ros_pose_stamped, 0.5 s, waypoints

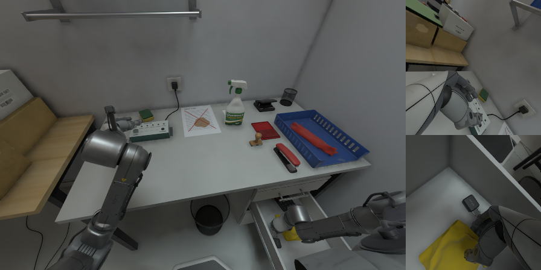R 292 -519 342, 9 -56 -82, 2 83 -56, 39, tips 14 23 134, 25 78 135, 6 78 135, -11 78 132. L 627 152 948, 78 -51 -37, -46 -86 21, 34, tips 14 -26 135, 25 -76 136, 7 -76 135, -11 -76 132. Base. Head -11 43. Camera 135 -18 1296, 72 -14 -68, -20 -98 0
right_pose: {position: {x: 0.2917, y: -0.5189, z: 0.3416}, orientation: {x: -0.002, y: 0.955, z: -0.295, w: 0.045}}
right_gripper: {position: 0.0389}
right_thumb: {thumb_x: 0.0140, thumb_y: 0.0229, thumb_z: 0.1344}
right_index: {index_x: 0.0250, index_y: 0.0782, index_z: 0.1353}
right_middle: {middle_x: 0.0065, middle_y: 0.0777, middle_z: 0.1355}
right_ring: {ring_x: -0.0112, ring_y: 0.0780, ring_z: 0.1316}
left_pose: {position: {x: 0.6269, y: 0.1520, z: 0.9478}, orientation: {x: 0.815, y: -0.144, z: 0.515, w: 0.223}}
left_gripper: {position: 0.0339}
left_thumb: {thumb_x: 0.0145, thumb_y: -0.0259, thumb_z: 0.1346}
left_index: {index_x: 0.0246, index_y: -0.0757, index_z: 0.1356}
left_middle: {middle_x: 0.0065, middle_y: -0.0763, middle_z: 0.1349}
left_ring: {ring_x: -0.0112, ring_y: -0.0762, ring_z: 0.1316}
base: {forward: 0.0000, left: 0.0000, turn_left: 0.000}
head: {pan: -0.200, tilt: 0.749}

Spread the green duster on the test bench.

right_pose: {position: {x: 0.2918, y: -0.5142, z: 0.3424}, orientation: {x: -0.002, y: 0.955, z: -0.295, w: 0.045}}
right_gripper: {position: 0.0374}
right_thumb: {thumb_x: 0.0142, thumb_y: 0.0234, thumb_z: 0.1343}
right_index: {index_x: 0.0250, index_y: 0.0772, index_z: 0.1353}
right_middle: {middle_x: 0.0064, middle_y: 0.0776, middle_z: 0.1355}
right_ring: {ring_x: -0.0112, ring_y: 0.0788, ring_z: 0.1320}
left_pose: {position: {x: 0.6270, y: 0.1520, z: 0.9477}, orientation: {x: 0.815, y: -0.143, z: 0.515, w: 0.223}}
left_gripper: {position: 0.0340}
left_thumb: {thumb_x: 0.0144, thumb_y: -0.0259, thumb_z: 0.1346}
left_middle: {middle_x: 0.0065, middle_y: -0.0766, middle_z: 0.1346}
left_ring: {ring_x: -0.0111, ring_y: -0.0763, ring_z: 0.1316}
